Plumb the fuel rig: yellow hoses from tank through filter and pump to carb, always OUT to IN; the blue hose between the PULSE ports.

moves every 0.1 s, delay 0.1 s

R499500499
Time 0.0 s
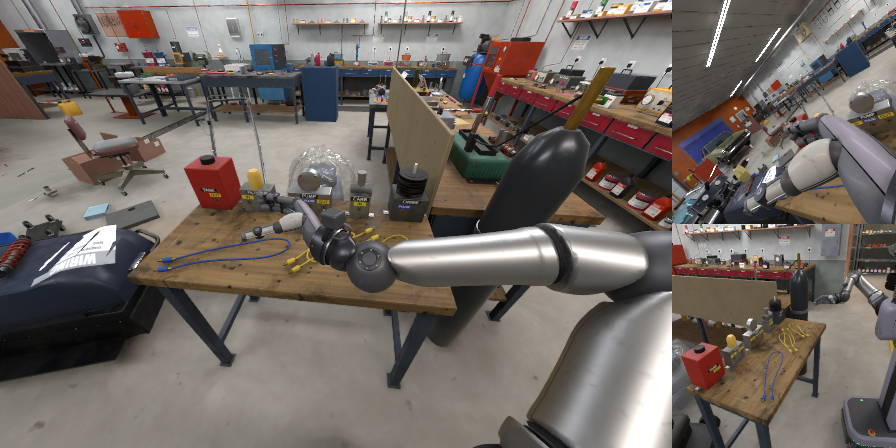C539 R465555320400498497497497600081t513490603i518589604m503590605r489590602e580546283

R499497499
R499490499e500491500
R499480500e500481500
R499473500e500473500
R499471499e500471500
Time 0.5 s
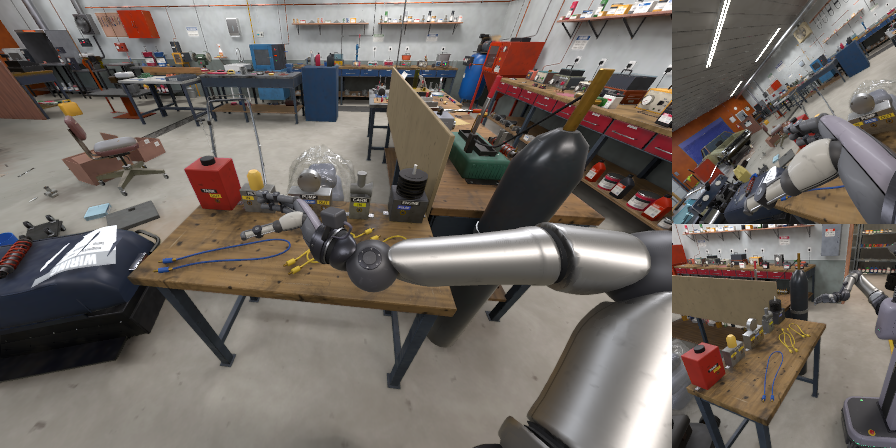C539 R465554320400498497497497600081t513490603i518589604m503590605r489590602e580546283

R499475499e500475501
R499483499
hold
hold
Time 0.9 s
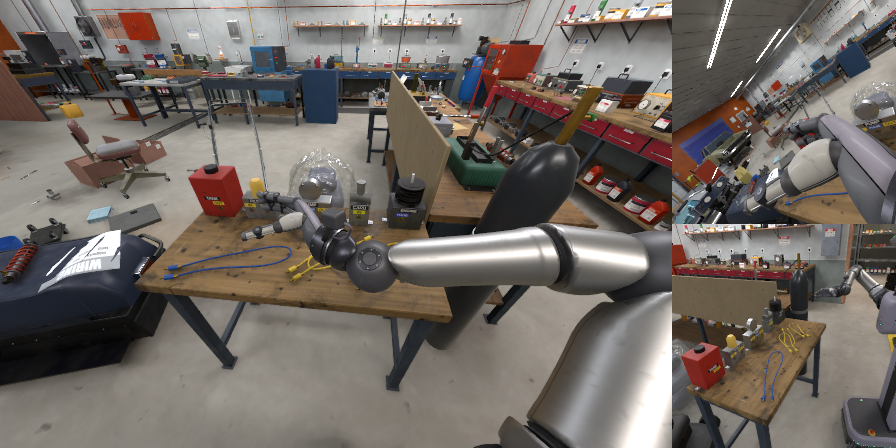C539 R465555320400498497497497600081t513490603i518589604m503590605r489590602e580547283

hold
hold
Rm500497500
Ri498500500m500480498r500487501
Ri496500500m501457483r500463494
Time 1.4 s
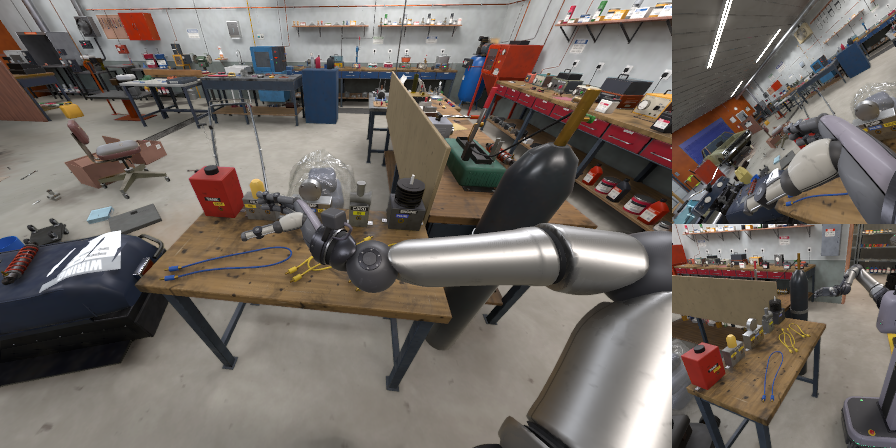C539 R465555320400498497497497600081t513490603i518589604m503587605r489589602e580546283

Ri496500500m502454463r502448471
Ri497500500m501471463r502460456
Rm501489478r502483464
Rr501496483
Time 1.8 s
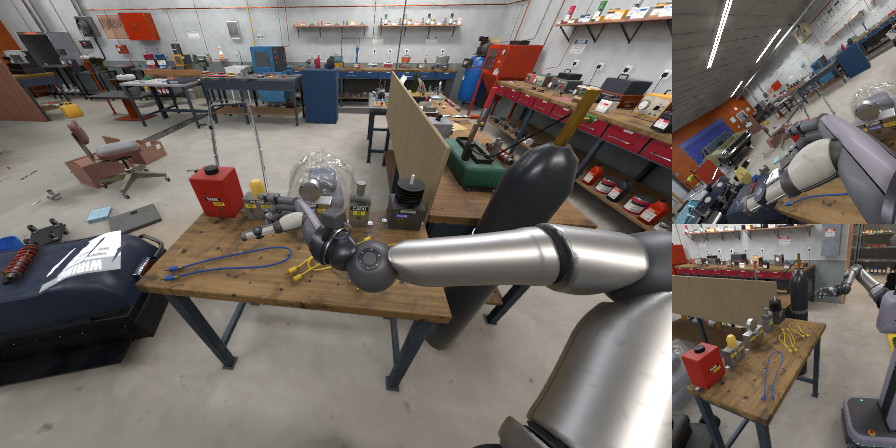C539 R465555320400498497497497600061t513490603i513589604m505538569r491534568e580546283

Rm500499495r500499494
Rm500500496r500500496
R499503500501499499500
R500511501502497495500
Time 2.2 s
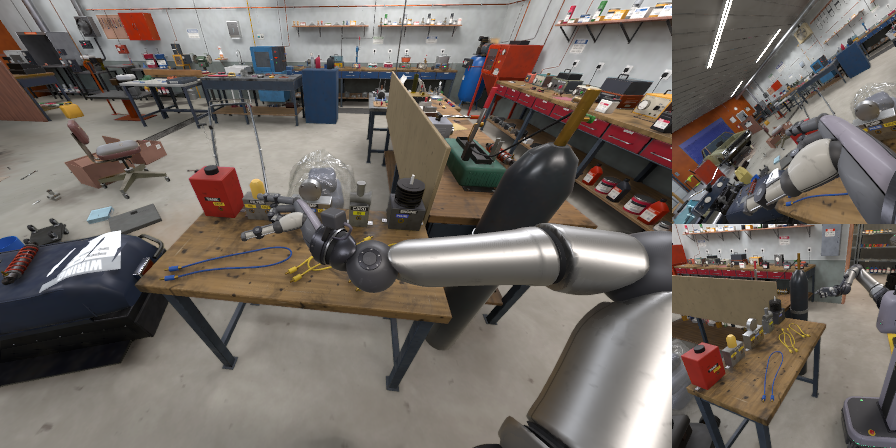C539 R465555320400498497497497600061t513489603i513589604m505537563r491534556e580547283

R503526502505493489500
R507544502508488481500
R514565501511483474500
R523584497512478469500
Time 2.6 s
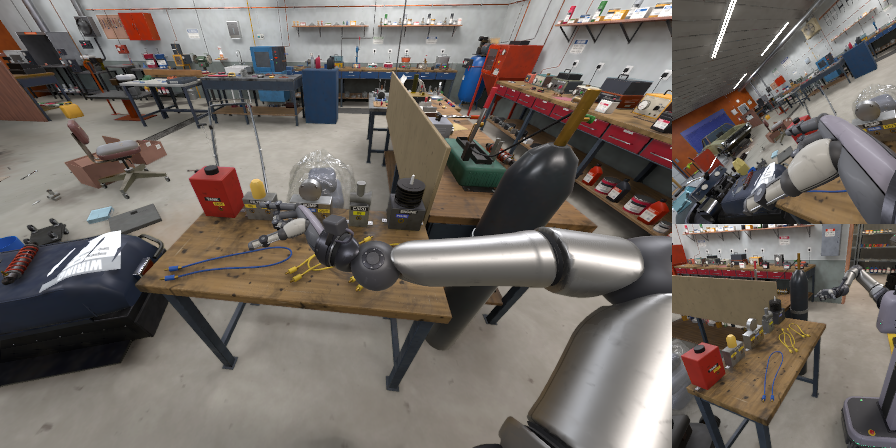C539 R466561321401507491491493599061t513489603i513589604m505537562r491534556e581549283

R533599491512474465500
R541605483510471464500
R547603477507471466500
R547591474504473470500e514522491
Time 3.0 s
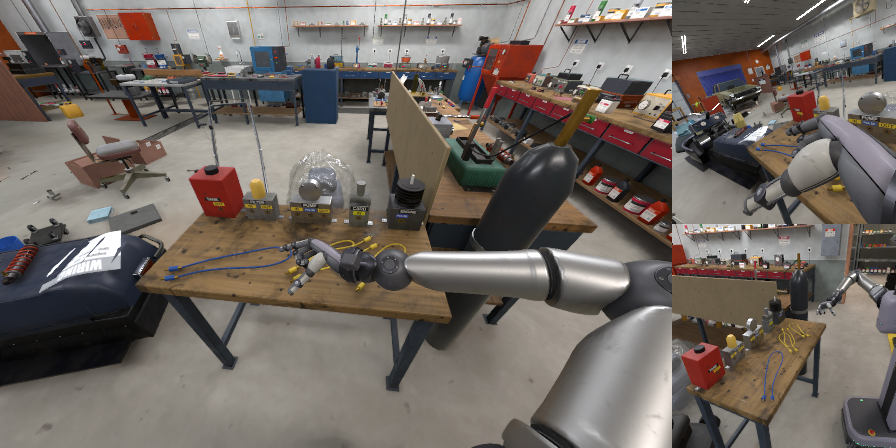C539 R477595317418547468458490590061t513489603i513589604m505537562r491534556e588559280

R541572475502478477500
R529547482501485484500
R516525489
R506510495
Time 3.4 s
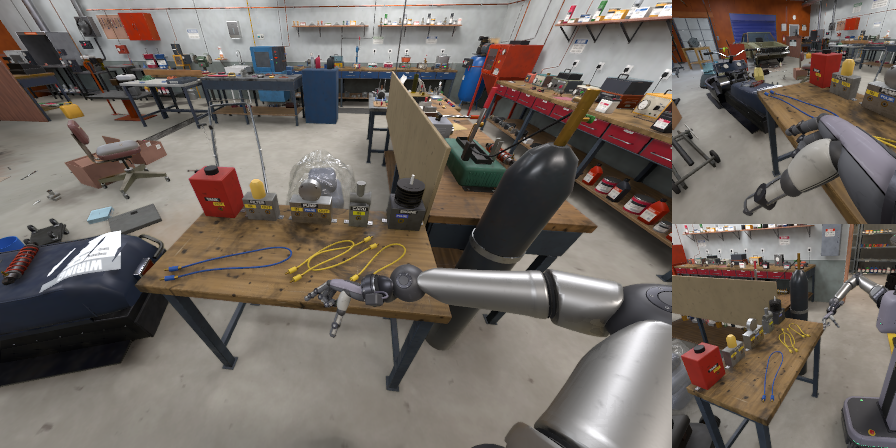C539 R489617310440565454439499579061t513489603i513589604m505537562r491534556e591564279

hold
R500500500500499499500
hold
R499499500
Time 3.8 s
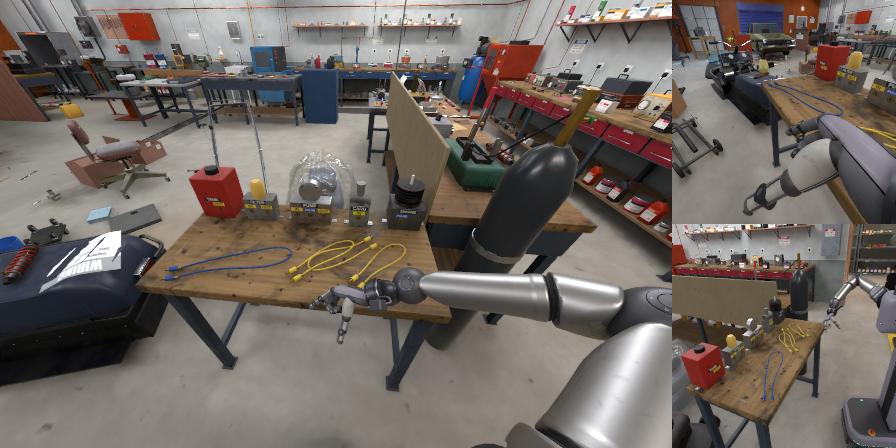C539 R491620309443567452436502577061t513489603i513589604m505537562r491534556e591564278

B502502500
B506506501
B512512501
B518518502
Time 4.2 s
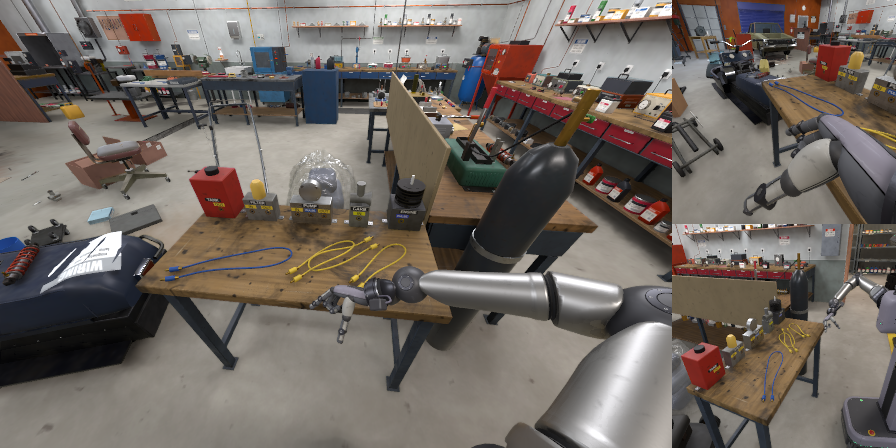C539 R491620309444567451436502577061t513489603i513589604m505537562r491534556e589564280

B524524502
B530529503
B535534504
B540538504
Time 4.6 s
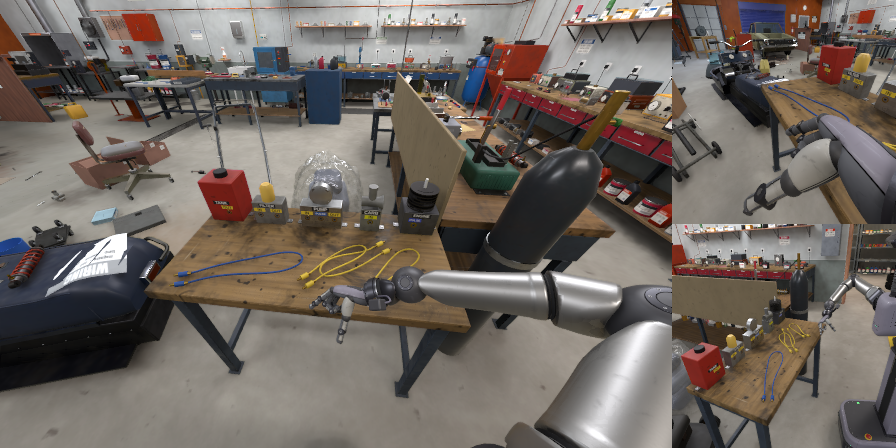C539 R491620309444567452436502577061t513489603i513589604m505537562r491534556e590564279

B543542505
B546545505
B549548505
B551550505
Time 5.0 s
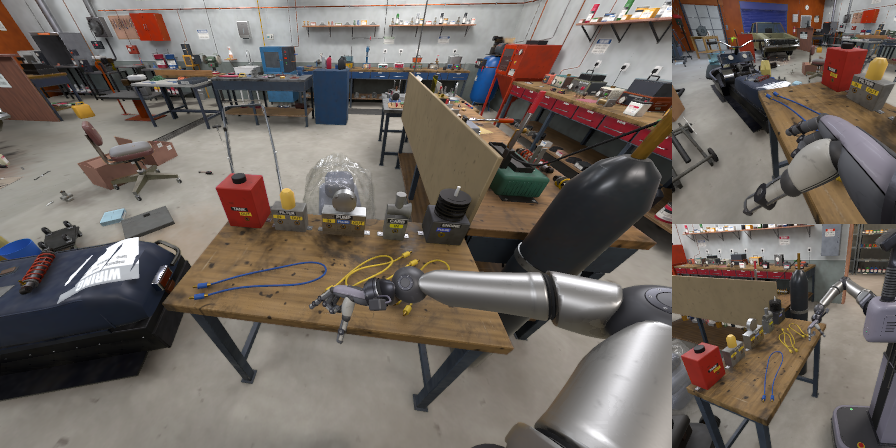C539 R491620309444567451436502577061t513489603i513589604m505537562r491534556e591564279

B552551505
B552551506
B553551506
B552550506
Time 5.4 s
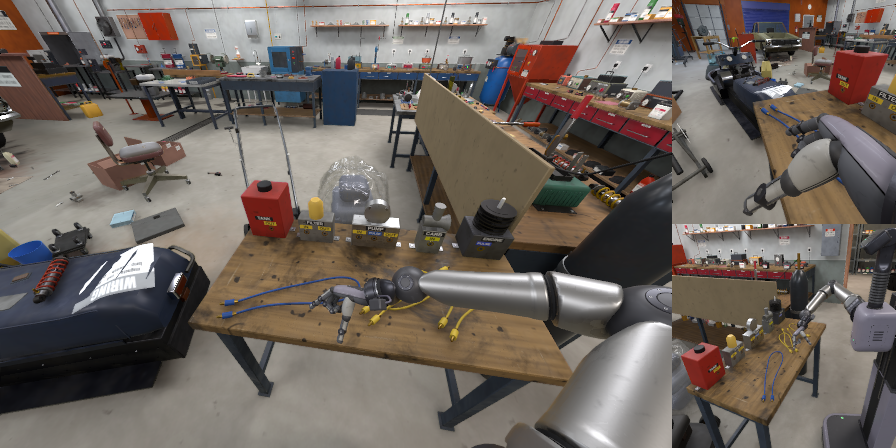C539 R491620309444567451436502577061t513489603i513589604m505537562r491534556e588564281

B550549505
B546546505
B543543504
B540539504
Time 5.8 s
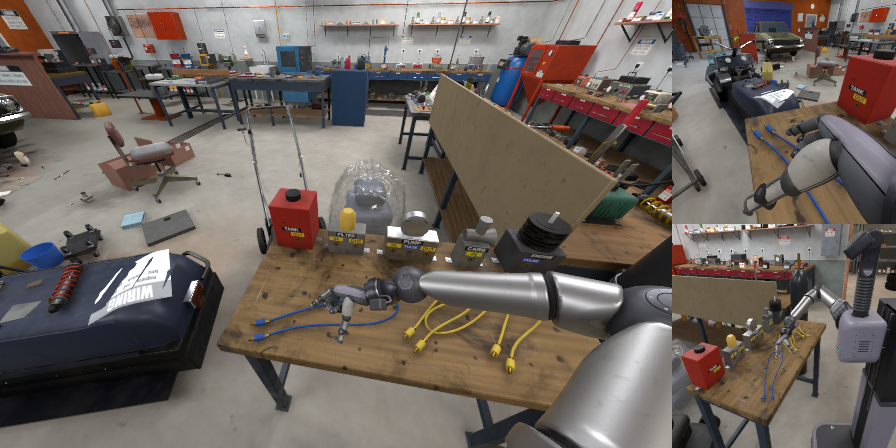C539 R491620309444567451436502577061t513489603i513589604m505537562r491534556e592564278

B536535504
B531530503
B525524502
B519518502
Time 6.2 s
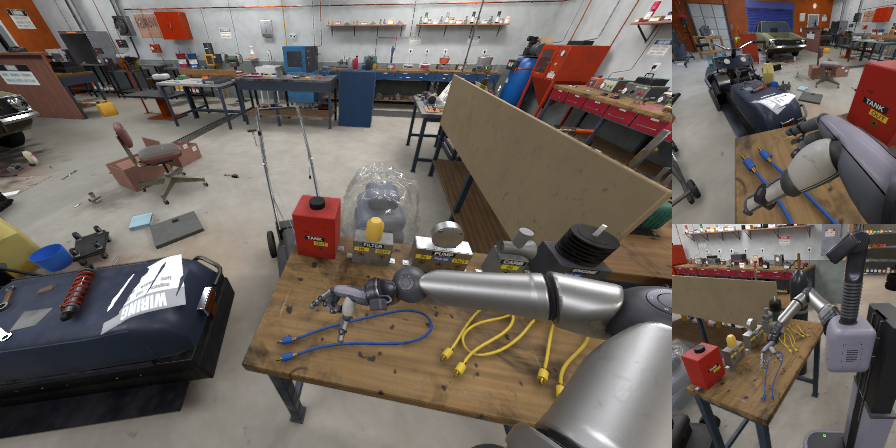C539 R492620309444567451436502577061t513489603i513589604m505537562r491534556e591564279

B513513502
B507507501
hold
hold
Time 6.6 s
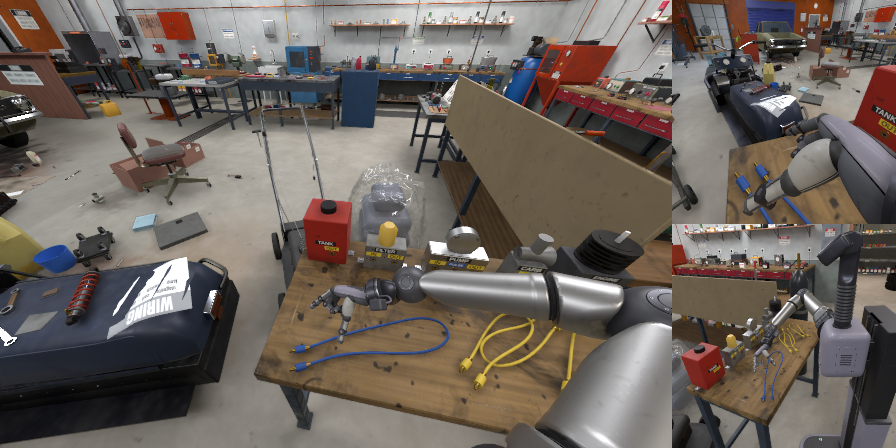C539 R492620309444567451436502577061t513489603i513589604m505537562r491534556e592564278

hold
hold
hold
R509502499t500504501i500497501
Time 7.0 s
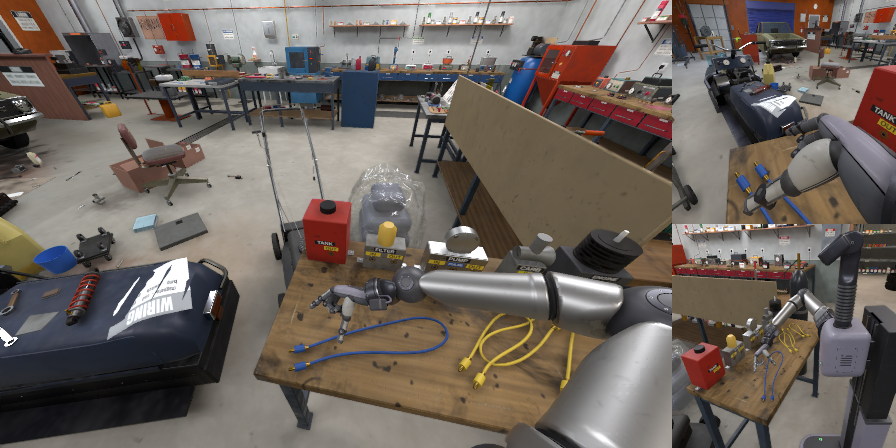C539 R491620309444567451436502577061t513489603i513589604m505537562r491534556e591564278

R522504499t500512501i500489501
R537506498500501500500t500512501
R547508497t500513500i500487500
R555510496500501500500t500511500i500488500
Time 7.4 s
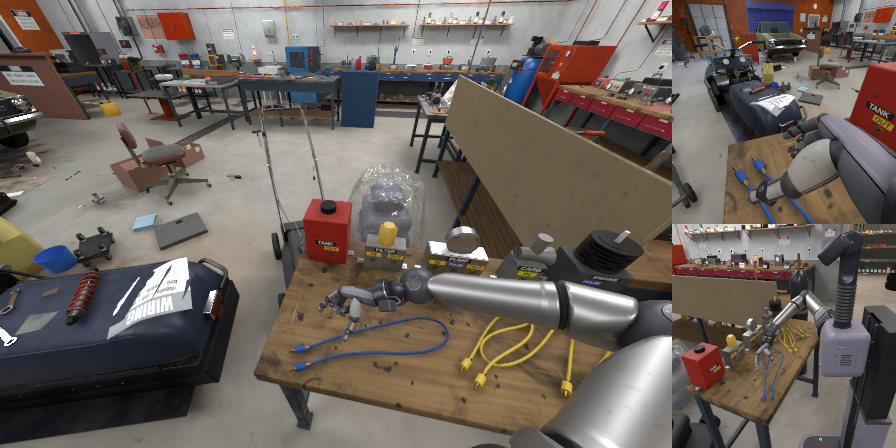C539 R499621309444567452436502577044t513501605i513578605m505537562r491534556e597571269

R561512495500501500500t500512500i500487500e518579432
R566514495500501499500t500513500i500488500e507576434
R569515495500502499500t500511500i500493500
R571515496i500495500
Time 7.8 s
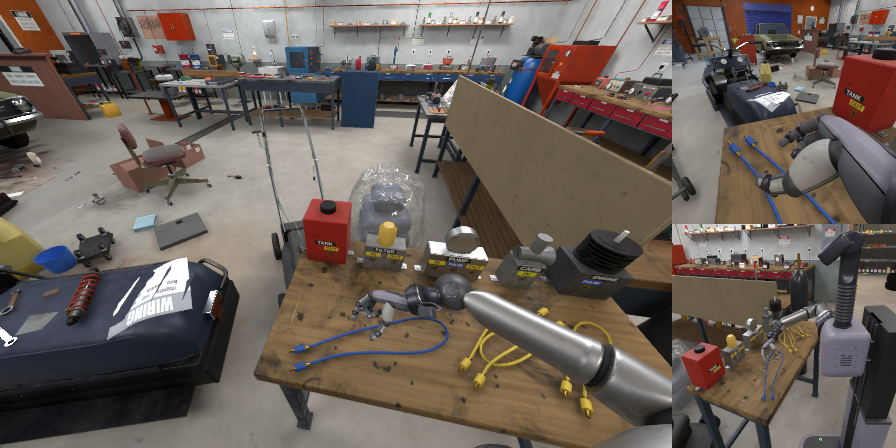C539 R515624308442567453437501578024t513513605i513564605m505537562r491534556e602589254

R571514496500502499500t500502500i500496500
R571513496500502499500t500501499e493521467
R571513495t501510497i501488497m500500498r500500498e494514474
R571513495500501499500t500504499i500496499m501500500r500500499e495510481
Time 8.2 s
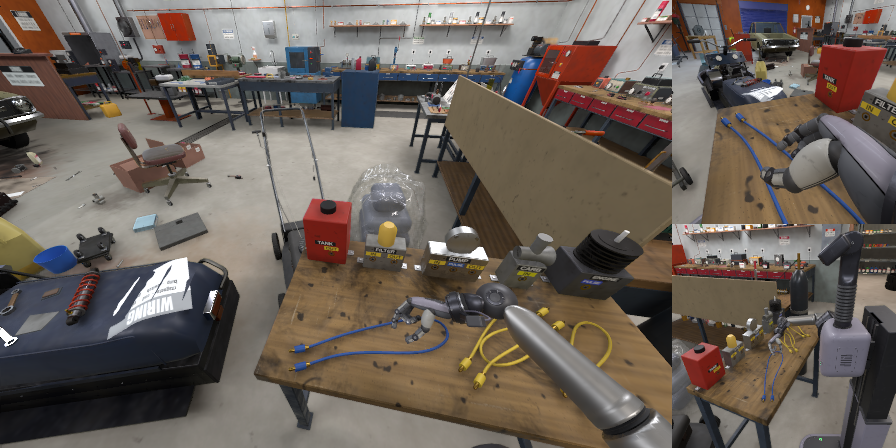C539 R540629307442567455439501580014t513520604i513558605m505537562r491534556e599603236

R571513496500501499500t500509498i500492498m500500498r500500498e498503488
R570512496500502499500t499495502i499506502m500500501r500500501e499501495
R569512497e501498500
R563511497e502497505
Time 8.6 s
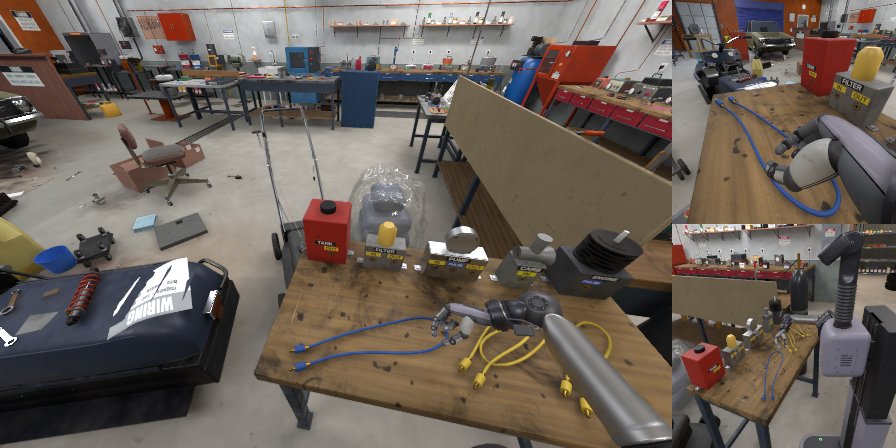C539 R563634305441567456441501581008t513525604i513554605m505536561r491534555e598604233

R555511497i500502500e502496507
R542512497500500499500t500499500
R530513497
R517510498
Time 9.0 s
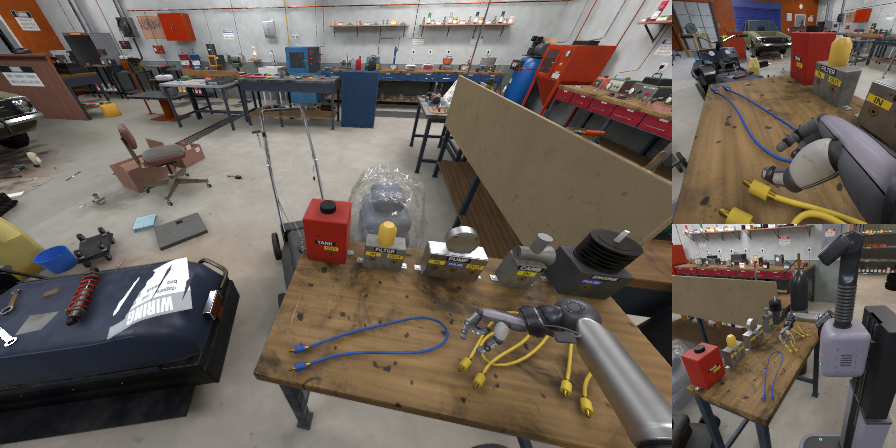C539 R580638304441567456442502581014t512521605i513558605m505536562r491534555e599603235

hold
R502502500
hold
hold
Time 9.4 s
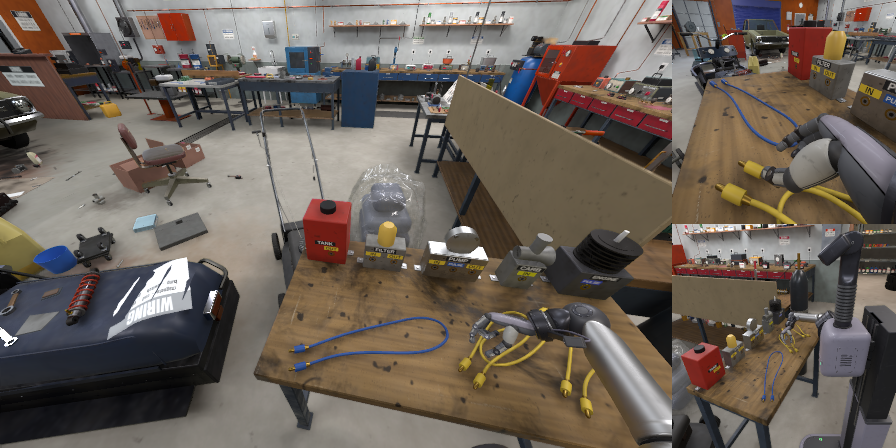C539 R583640304441568456442502581014t512521605i513558605m505536562r491534555e599603236

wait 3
R498499500
hold
R498499500
hold
hold
R494506496501501499500
R490513492502501498500
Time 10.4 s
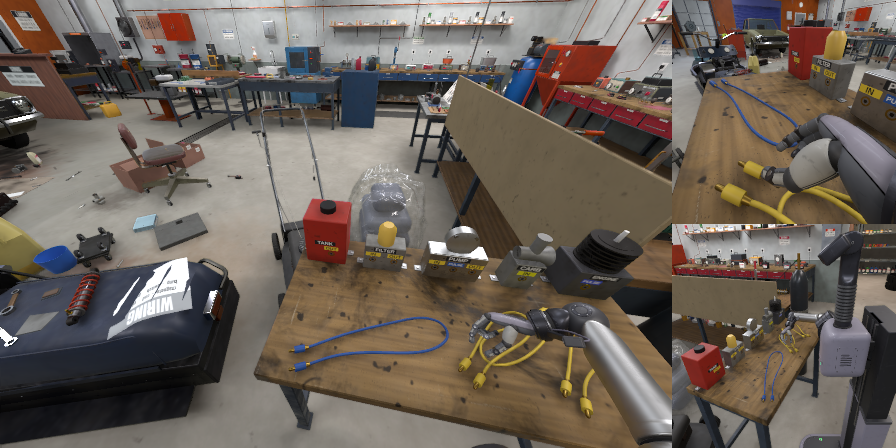C539 R583640304441568456442502581014t512521605i513558605m505536562r491534555e599603236

R486521489502501497500
R486525489502500497500
R488524491
R491520494
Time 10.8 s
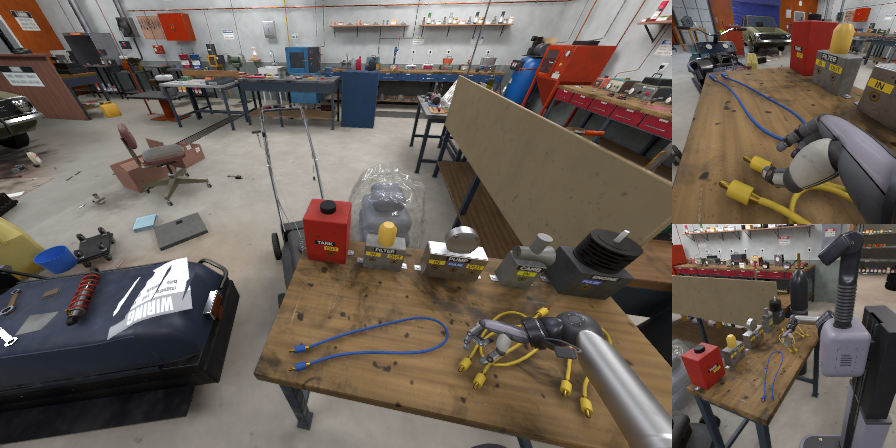C539 R579647301443570458442502582014t512521605i513558605m505536562r491534555e598605231

R494513497
hold
hold
hold
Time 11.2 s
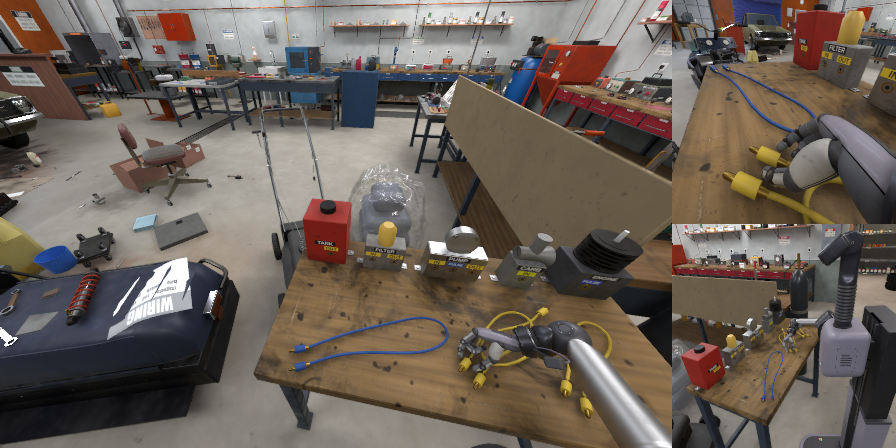C539 R577651300443571458442502581014t512521605i513558605m505536562r491534555e597606231

hold
Rt500505500i500496500
Rt500506500i500495500
Rt500506500i500495500
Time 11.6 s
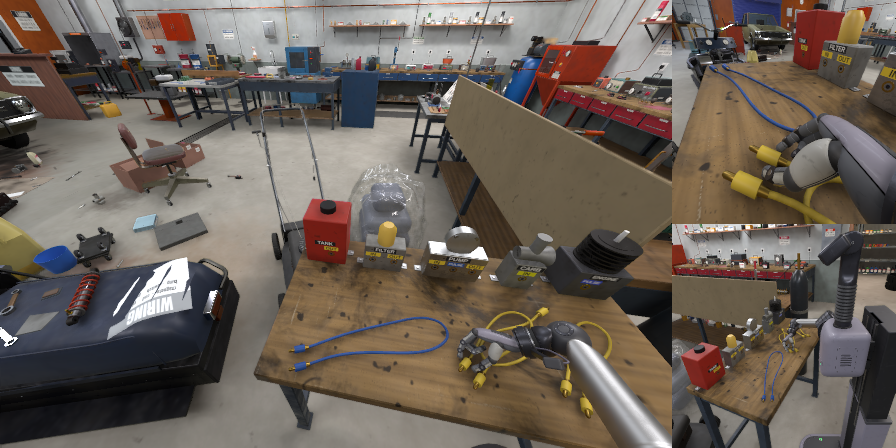C539 R577651300443571458442502582009t512524605i513555605m505536562r491534555e597606231

Rt500505500i500495500
Ri500495500
Rt501511497i502489497m500500499r500500499
Rt502523491i504478491m500500497r500500497
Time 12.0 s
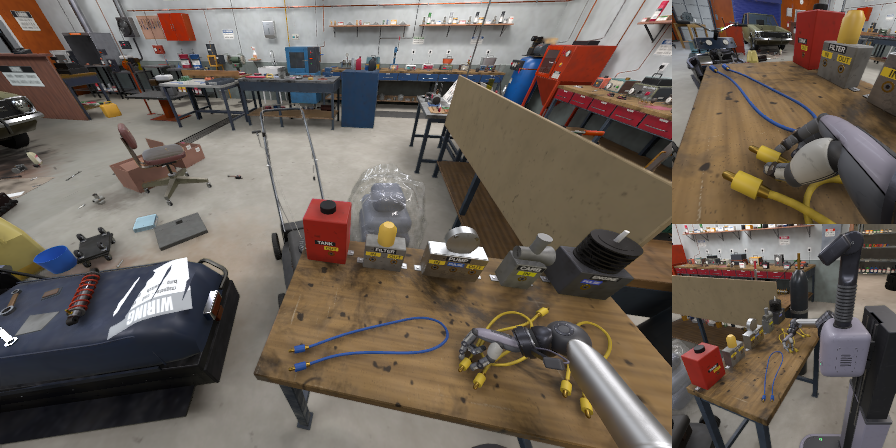C539 R577651300443571458442502582005t512527605i513552606m505536562r491534555e597606231

Rt504532485i506470484
Rm500500497
Ri506471485m500500497r500500498e503493501
Rr500500498e508480503
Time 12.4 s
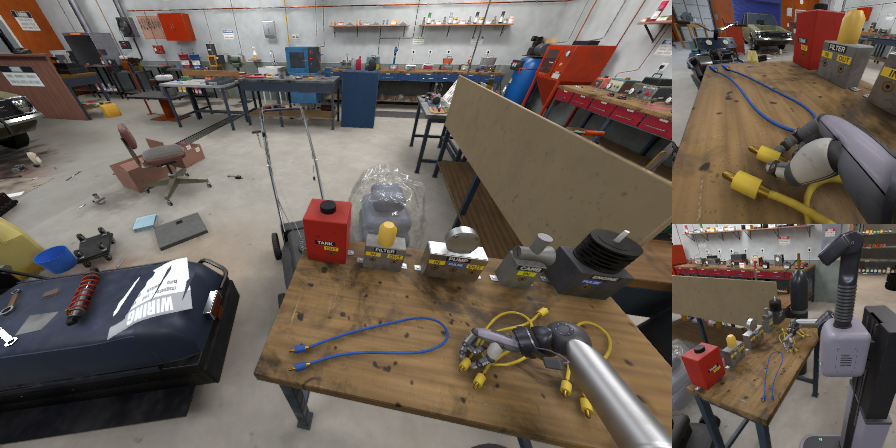C539 R577651300443571458442502582003t512528605i513551605m505537558r491534552e597606231

Rm500500497r500500498e512470506
Re513464508
Rm500500498r500500498e511465509
Rm500500498e510465513
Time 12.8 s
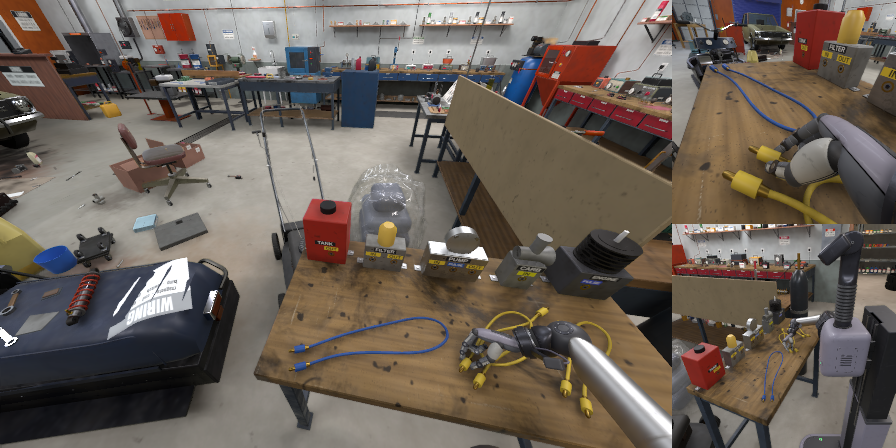C539 R577651300443571458442502582003t512528605i513551606m505537555r491534550e601596233

Re508467514
Rm500501498r500501498e506471514
Re504474513
Re503477513
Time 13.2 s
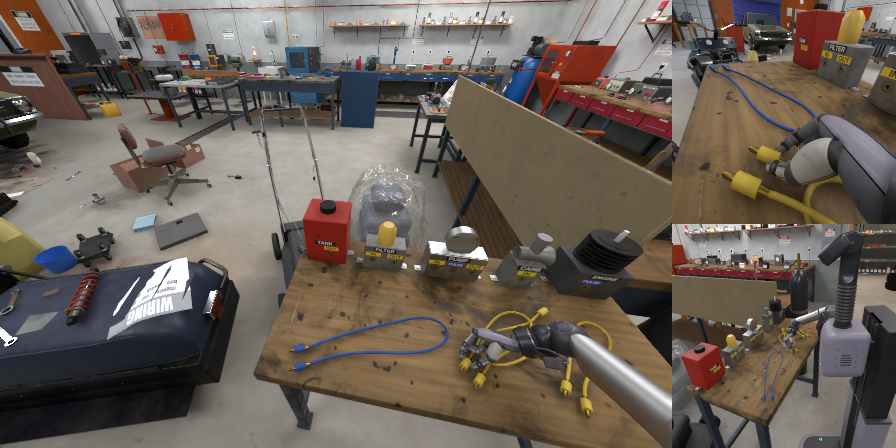C539 R577651300443571458442502582003t512528605i513551606m506537553r491535548e603588236

Re502479512
Rr500501499e502480514
Re501482513
hold
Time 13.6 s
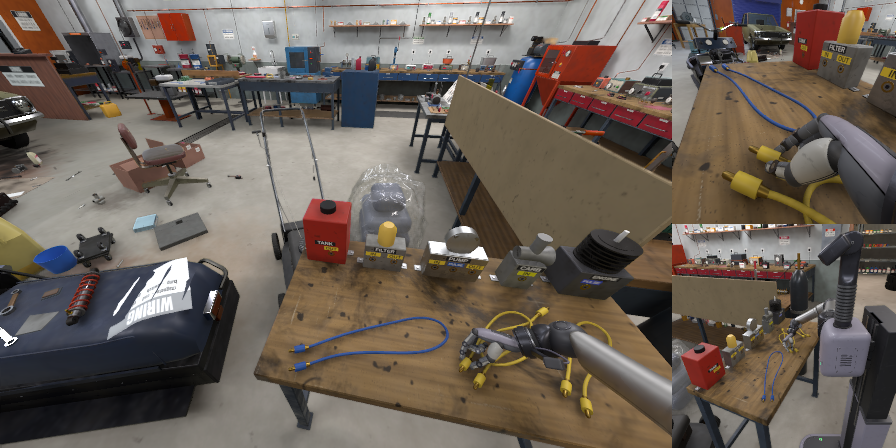C539 R577651300443571458442502581004t512528605i513551606m506538553r491536547e604580241

hold
hold
hold
hold
hold
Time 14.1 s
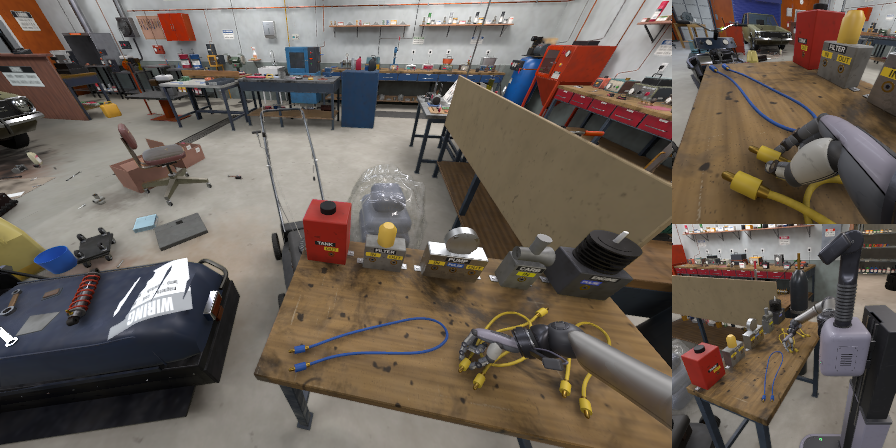C539 R577652300443571458442502582004t512528605i513551606m506538553r491536546e604579242

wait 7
R498494500
R497486500
R493477502500503500500
R489472505501507500500
R486471508501514499500e494444509
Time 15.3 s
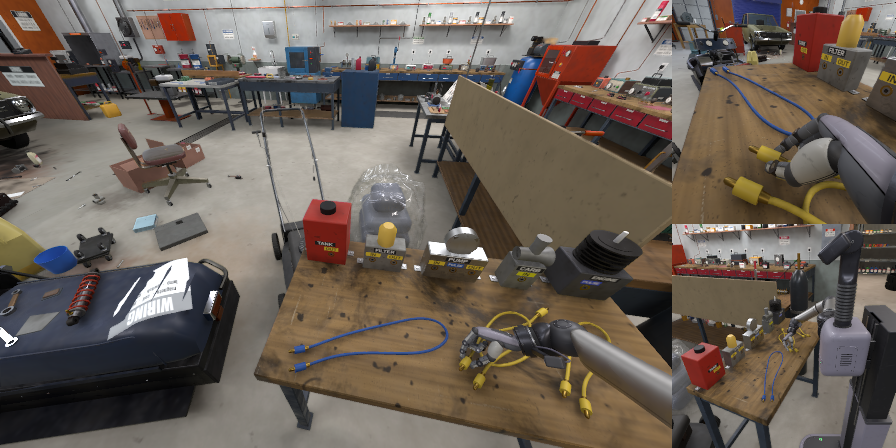C539 R576647300443571459443502582004t512528605i513551605m506538553r491536546e604577238

R485473510501519499500e482407543
R484477512501524498500e478404542
R480480516500529498500
R475476520499532496500
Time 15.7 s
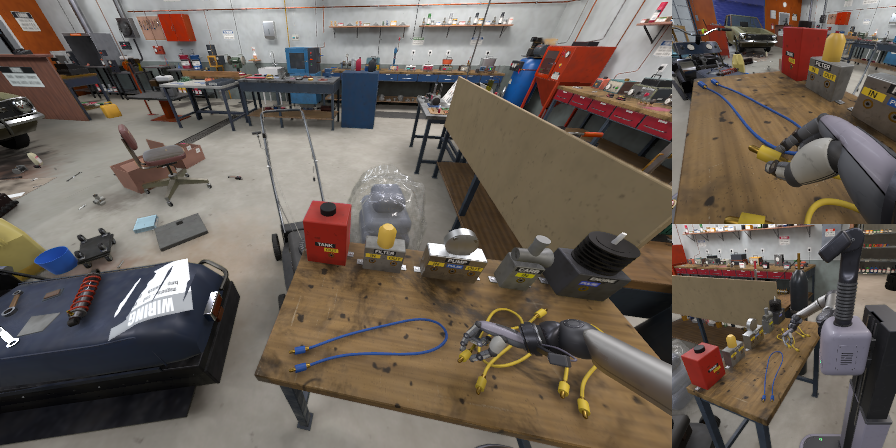C539 R575640301437571469455499589003t512528605i513551605m506538553r491536546e602562240

R472476520498534495500
R474480517498532496500
R480483514499528498500
R483485515500527499500
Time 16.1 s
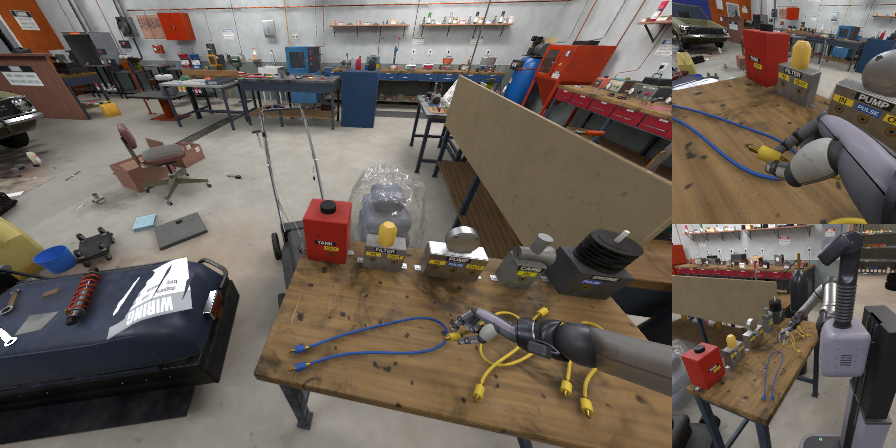C539 R567632308433574492488501599003t512528605i513551605m506538553r491536546e597545239

R482487517500526498500
R480489518500526498500
R480491519500526498500
R480495519499526498500
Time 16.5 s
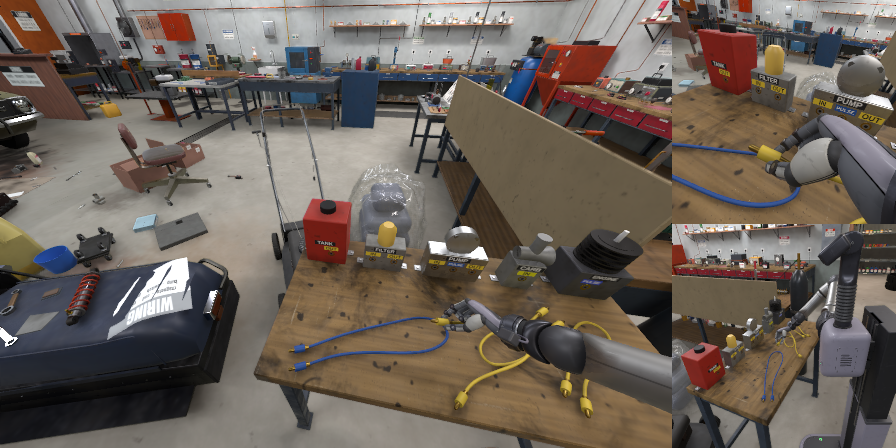C539 R561628314435575511517501599003t512528605i513551605m506538553r491536546e597548232

R480498519499526498500
R480500520499526498500
R480500521499526498500
R480499522499526497500
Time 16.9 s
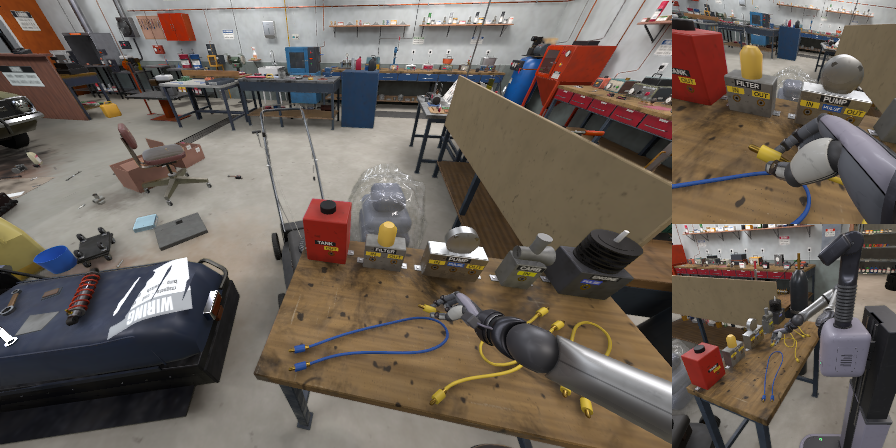C539 R556628320440576526541501591003t512528605i513551605m506538553r491536546e601560228

R480499523499526497500
R480500524499526497500
R480500523499527498500
R480500522499527498500
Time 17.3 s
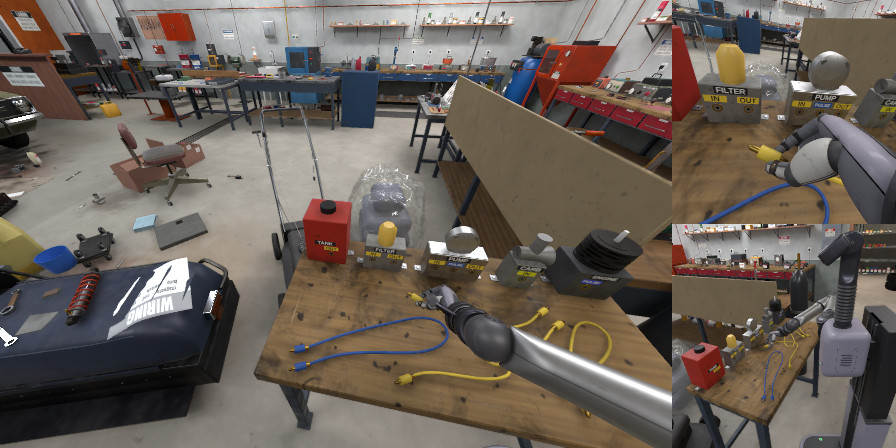C539 R550628329453578541567501574003t512528605i513551605m506538553r491536546e604574243

R480500522499527498500
R480501522499526498500
R480501522499526498500
R480502522498526498500
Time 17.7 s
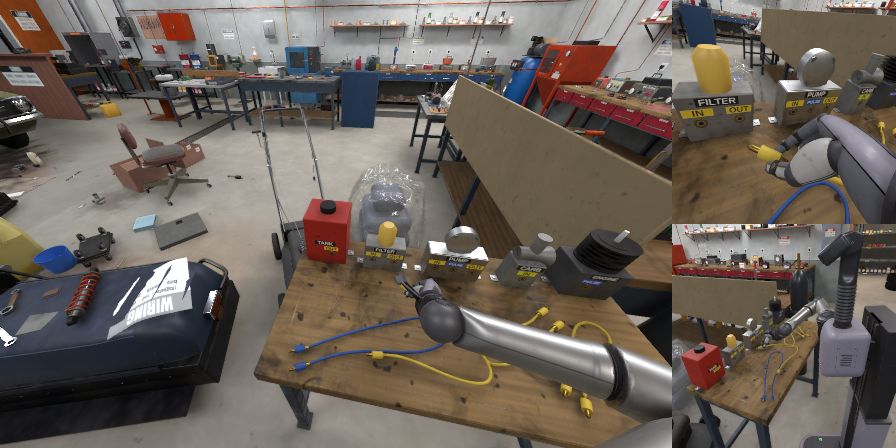C539 R544629336468579552586501552003t512528605i513551605m506538553r491536546e599580265

R479503521498526498500
R478504521498526499500
R477506520498526499500
R477509518498526499500
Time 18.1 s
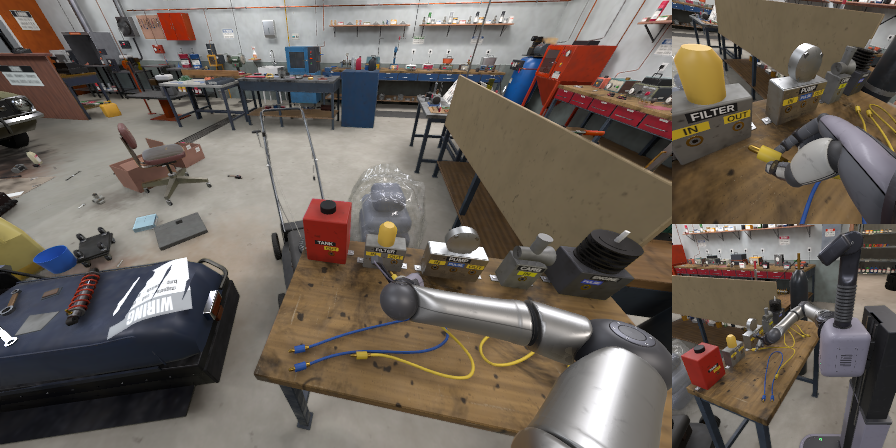C539 R539630342482580557596501529003t511528605i513551605m506538553r491536546e591584280

R477511516498526499500
R477513515498526499500e452509538
R478514515498526499500e451501535
R477515520498521500500e453496530
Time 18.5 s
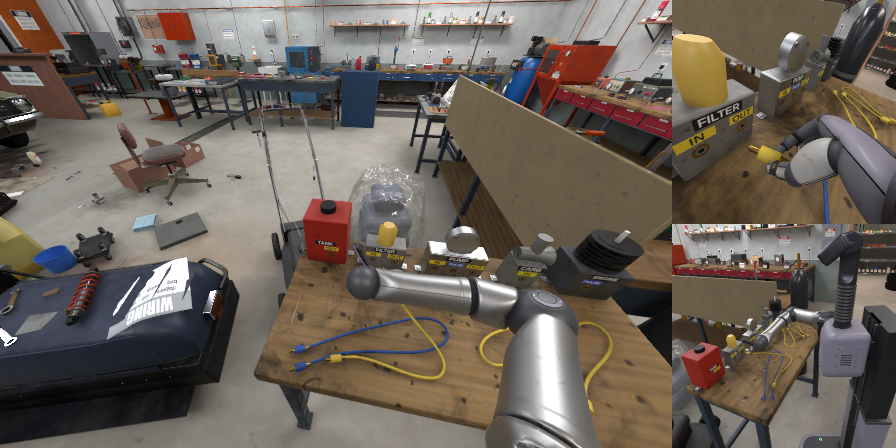C539 R533633348499582557600501500003t511528605i513551605m506538553r491536546e577588295

R477517525499513500500e457490525
R481515528e464488519
R489511526t508530485e474487513
R496505520e483491508
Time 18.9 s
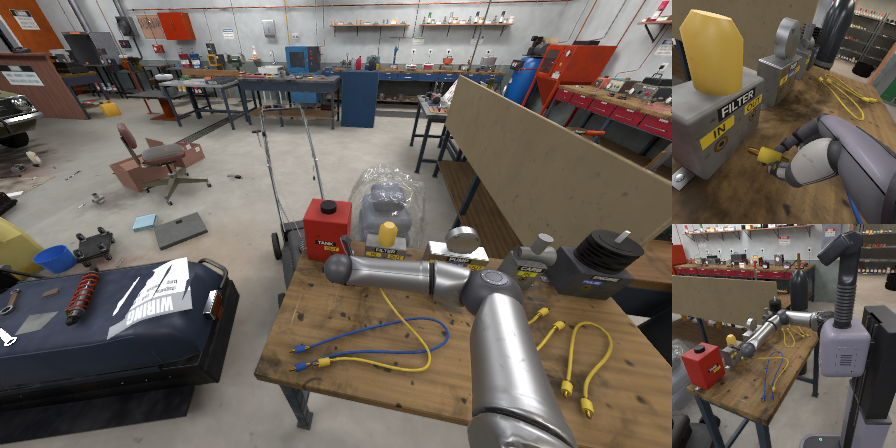C539 R527639355510583555598500482003t510529604i513551605m506538553r491536546e563586303

R499502511e491495504
Re498496501
hold
hold
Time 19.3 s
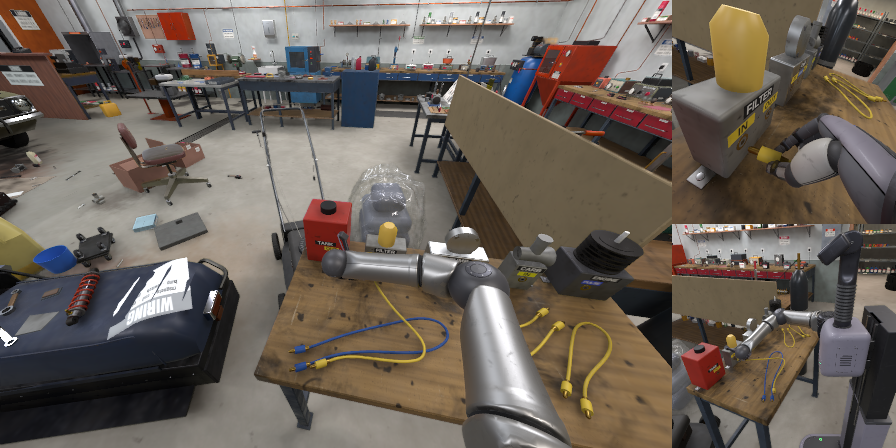C539 R526641361510583555598500482003t511529604i513551606m506538553r491536546e558583305

hold
R501499500500503500500
R502499501500506500500
R502499504e491495504
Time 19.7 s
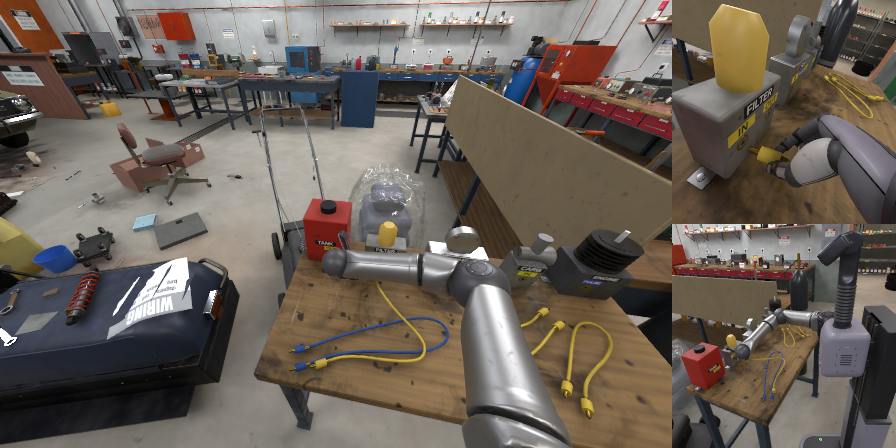C539 R526640361511583555598501480003t511529604i513551606m506538553r491536546e558583305

R501498507e491493504
R501498509
R501498509
R501499506
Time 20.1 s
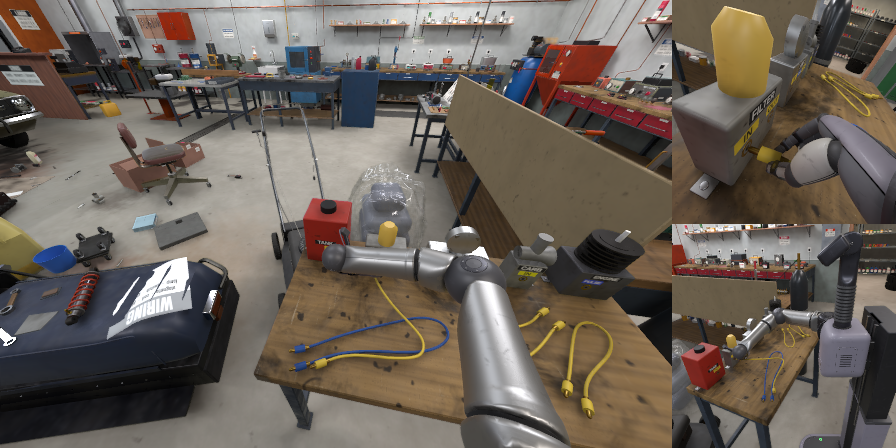C539 R527640364512583555597501477003t511529604i513551606m506538553r491536546e556581306

hold
hold
Rt509530486
hold
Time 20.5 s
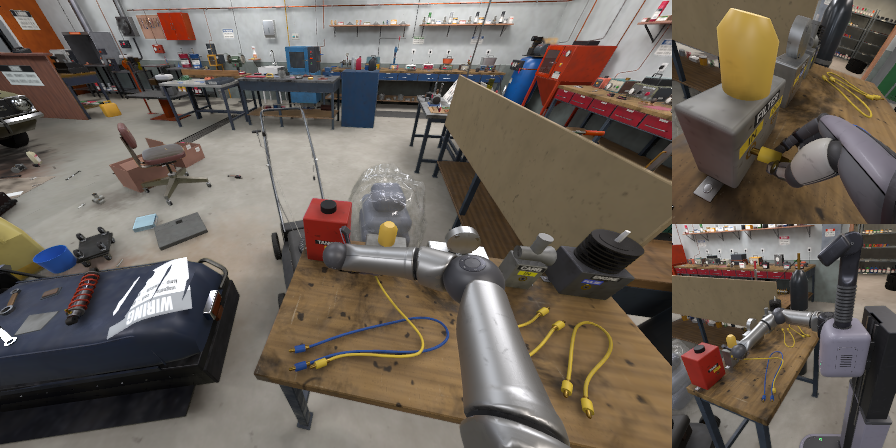C539 R527640364512583555597501477003t510529604i513551606m506538553r491536546e556581307

hold
R497500502
R496500504
R495499507
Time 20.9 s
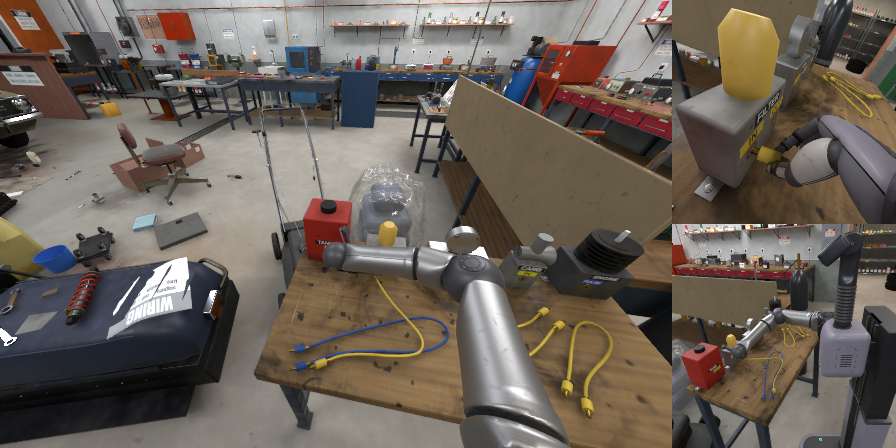C539 R527640365512583555597501477003t511529604i513551606m506538553r491536546e556581307

R496499510
R497498512500500501500
R498498512501500504500
R499498513503500510500
